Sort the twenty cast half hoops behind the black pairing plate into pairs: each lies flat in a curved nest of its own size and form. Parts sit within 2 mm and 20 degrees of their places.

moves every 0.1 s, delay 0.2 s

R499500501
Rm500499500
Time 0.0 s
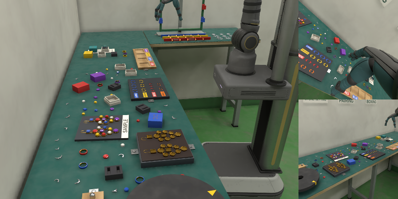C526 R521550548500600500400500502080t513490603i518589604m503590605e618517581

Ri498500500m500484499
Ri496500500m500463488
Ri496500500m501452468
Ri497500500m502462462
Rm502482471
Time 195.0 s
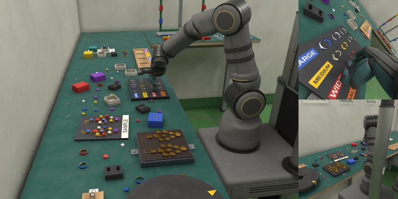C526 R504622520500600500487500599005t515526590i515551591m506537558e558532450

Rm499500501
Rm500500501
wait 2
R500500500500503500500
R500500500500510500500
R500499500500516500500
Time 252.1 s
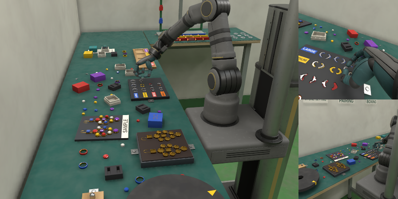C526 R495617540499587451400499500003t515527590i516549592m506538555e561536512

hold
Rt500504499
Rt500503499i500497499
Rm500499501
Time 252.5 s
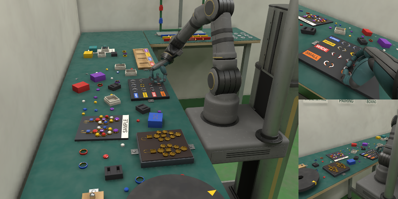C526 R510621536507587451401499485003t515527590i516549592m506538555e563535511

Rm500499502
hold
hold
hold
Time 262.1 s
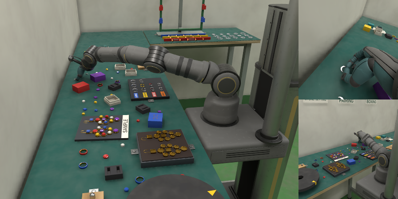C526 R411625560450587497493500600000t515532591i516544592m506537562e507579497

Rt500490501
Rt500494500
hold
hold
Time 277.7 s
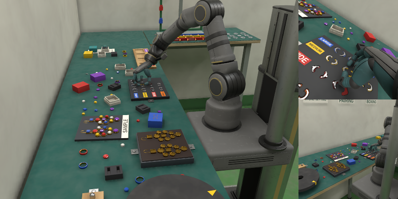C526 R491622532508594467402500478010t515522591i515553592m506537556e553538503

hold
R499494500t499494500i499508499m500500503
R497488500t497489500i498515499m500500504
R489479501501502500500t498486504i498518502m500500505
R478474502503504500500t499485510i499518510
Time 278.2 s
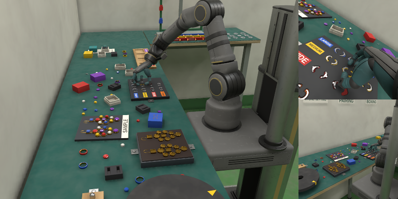C526 R491622532508594467402500478016t514519591i514558592m506536557e553538503

R459474503506507500500t500485513i499514513m499500503
R442478505509510499500t502491509
R425486506511513498500t500496504i500502504
R413492507513515498500t500499501i501499501
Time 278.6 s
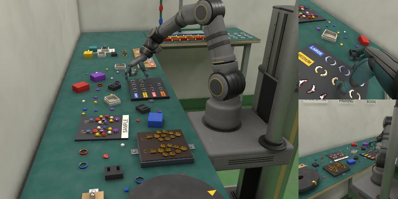C526 R483614533506595470401501483045t513500602i512581603m505536562e553537501

R406497508515516498500t499499500
R404499508515517498500
R409500508514516497500
R417500507513515497500
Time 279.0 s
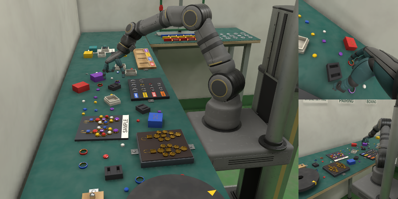C526 R456611536506598483400506499048t513498604i513581605m505536562e542541502

R434503505511512497500
R452507503508509498500
R472512502
R487515501
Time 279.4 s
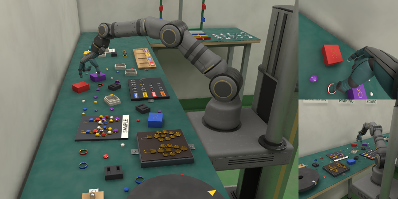C526 R431612539508600495402509516048t513498604i513581605m505536562e523556502

R496515500
R499512500
R500507500
hold
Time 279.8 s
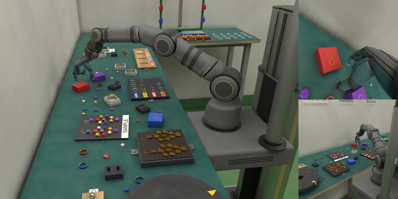C526 R426616539509600497402509519048t513498604i513581605m505536562e517564502

R500501500
hold
R500500500501500500500
hold
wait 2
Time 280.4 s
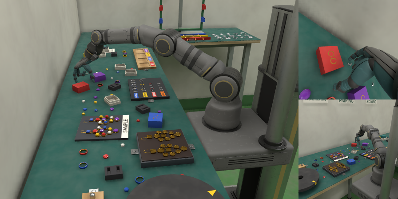C526 R426618539509600498402509519048t513498604i513581605m505536562e517564501

R500501500
R500503500
R500506501
R501507501
R501507501
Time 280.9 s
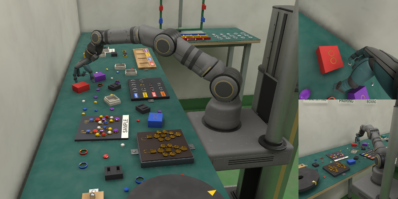C526 R426618539509600498402509519048t513498604i513581605m505536562e517564501

R501506500
R500506500
R500506500
R500506500
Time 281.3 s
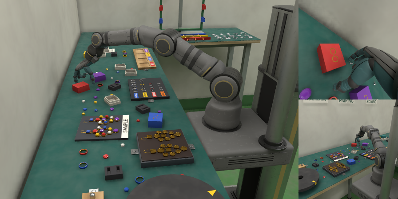C526 R426620539509600498402509519048t513498604i513581605m505536562e517564501

hold
R500500500
hold
hold
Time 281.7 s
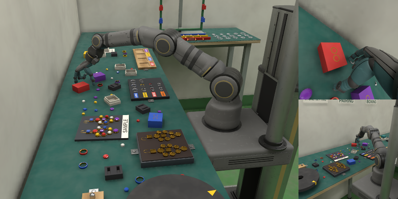C526 R426621539508600498402508519048t513498604i513581605m505536562e517564501

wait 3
R500499502
R500499504
R501499506
R501499506
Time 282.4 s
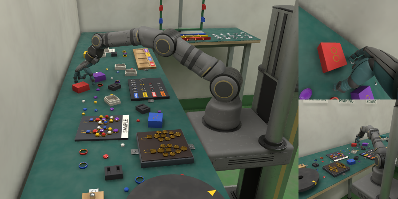C526 R426621539509600498402509519048t513498604i513581605m505536562e517564501

R501500506
R500500505
R500500504
R500499502
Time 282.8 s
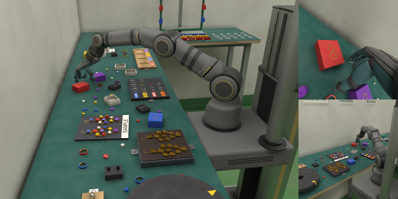C526 R426621541509600498402509519048t513498604i513581605m505536562e517565503

R500496501
R500493500
hold
hold
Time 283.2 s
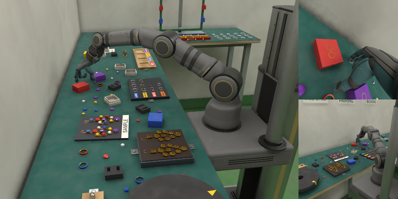C526 R426621542509600498402509519048t513498604i513581605m505536562e517566503

R500498500
hold
hold
hold
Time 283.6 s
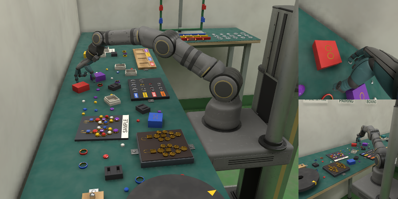C526 R426619542509600498402509519048t513498604i513581605m505536562e517566503

R499500501499503501500t500503496i500494493
R498500502497506502500t500509491i500489487
R496500504494511503500t500512487i500489487
R494500507492515505500t500511489i500491492
R492500509490520506500t501510494i501490498
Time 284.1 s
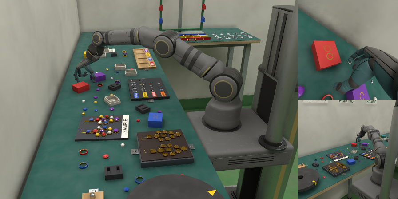C526 R426619542508600497403508522041t513501601i513574599m505536562e517566503

R491500511489523508500t501510498i501489500
R491500512489525510500t501509500i500497500
R491500512490525511500t500503499i500499499m500500499
R491502512491524511500t500497500i501497500m501500500
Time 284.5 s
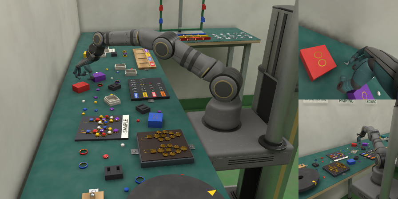C526 R423620545500599486408506540022t513515591i514561592m505536562e516568504

R492504511492522510500t500501500
R494506509494517508500t500501500
R495506506496512506500t501504500i500498500
R497505504498507503500t501504500
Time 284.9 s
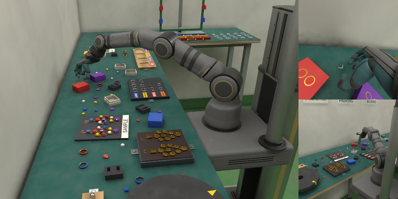C526 R420620548483596477422501563017t514517591i515558592m505536562e516567504

Rt500501499i500498499
Rt500503499i500496499m500500498
Rt500500499i500499500m499500500
Rt500502500i500498500m499500499
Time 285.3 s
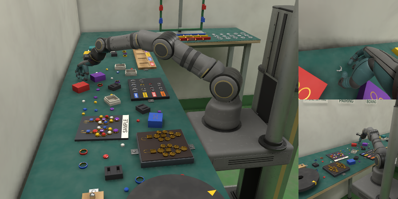C526 R418622550476594476429500571012t514521591i515556592m506536562e516568503

Ri500502501m500500501
R500500499
R498501497
R497502495
R495502495
R495503495
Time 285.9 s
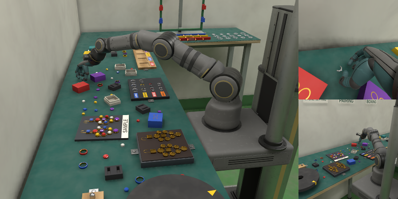C526 R418622550476594476430500571010t514523590i515555592m506536562e516568503

R495503495
R496504495500499500500
R497504496
R498504497
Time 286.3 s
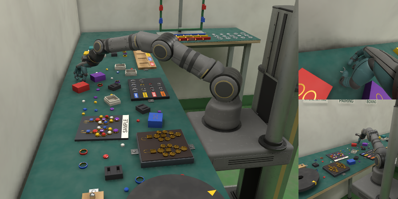C526 R417623548476594476430500571010t514523590i515555592m506536562e515569502

R498504498
R499504499
R499505500
R500505500
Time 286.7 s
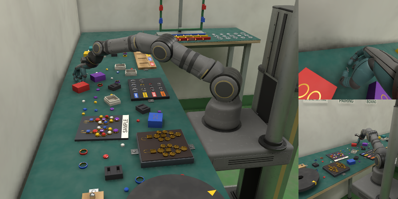C526 R416624547476594476429500570010t514523590i515555592m506536562e514570502

R500505500
hold
R500500500i499501500
Rt500499501
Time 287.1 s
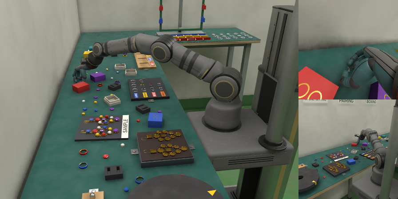C526 R416626547476594476429500570009t514524590i515555591m506536562e514570502

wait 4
Rt500503500i500497500
Rt500505500i500495500
hold
Ri501495500
Ri501495500
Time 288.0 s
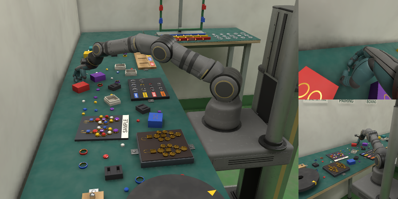C526 R416625547476594476429500570006t515526590i515553591m506536562e514570502

Rt500497500i500499500
Rt500500498i500497498m500500498
Rt500501498m500500497
Rt500503499i500496498
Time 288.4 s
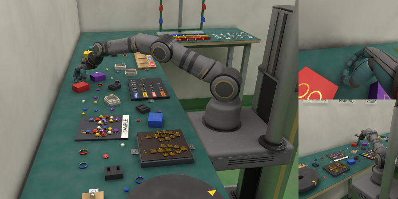C526 R416625547476594476429500570004t515526591i515550592m506536562e514570502

Ri500497499m500500497
Rt500502500i500498500m500500497
hold
hold
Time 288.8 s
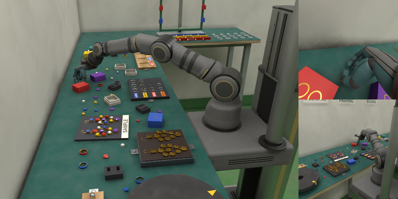C526 R416626547476594476429500570004t515526590i515550591m506536559e514570502

R500495500
R501490500
R508482499500496500500t500503499i500497499
R519477498500491500500
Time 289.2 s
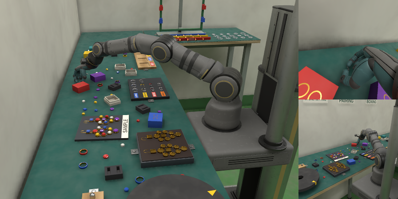C526 R416625547476594476429500570004t515526590i515550592m506536557e514570502

R537477496500484500500
R554481493500477500500
R570488490500470500500
R580493487500464500500
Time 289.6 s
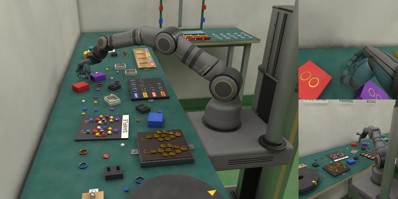C526 R423618546479594473422500563004t515526590i515550592m506536557e519563503

R585497486500461500500i501497498
R587498486499460500500t500504499i501496498
R588499486499460500500m500501499
R587500487499460500500i501495498
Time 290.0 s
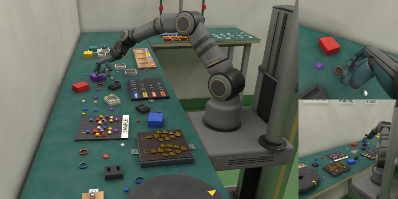C526 R449616543490594468404500529004t515526590i515550592m506536557e537548509

R582504487499463499500m500501498
R573509488499466499500
R558513491499473499500t501505498
R543514494499480499500
